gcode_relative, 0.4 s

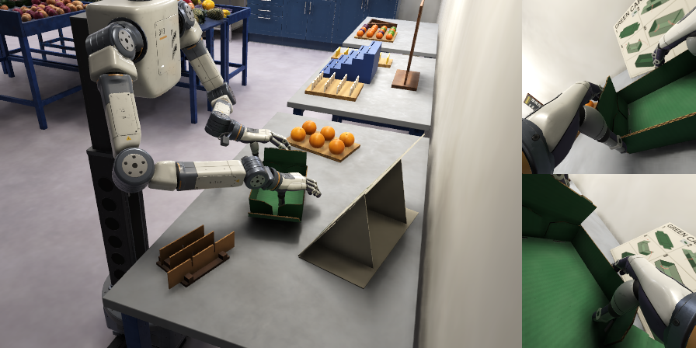R 588 -135 885, 26 23 -94, 71 61 35, 95, tips 15 -7 124, 21 98 126, 4 107 125, -12 107 122, -28 104 102. L 475 24 934, 49 13 -86, -84 -20 -51, 96, tips 14 14 122, 21 -108 124, 4 -106 125, -13 -107 121, -27 -102 103. Base. Camera 700 -1262 1624, -17 85 -50, 97 22 4

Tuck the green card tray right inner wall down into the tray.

T1 G91 G1 X0.0 Y0.0 Z0.0 A0.0 B0.0 C0.0 S95.8
T1 M100 (thumb) 0.9 -1.4 -1.2
T1 M100 (index) -0.2 5.9 -0.9
T2 G91 G1 X4.4 Y-17.3 Z-7.9 A6.8 B11.3 C-15.3 S95.7
T2 M100 (index) 1.1 1.3 0.3
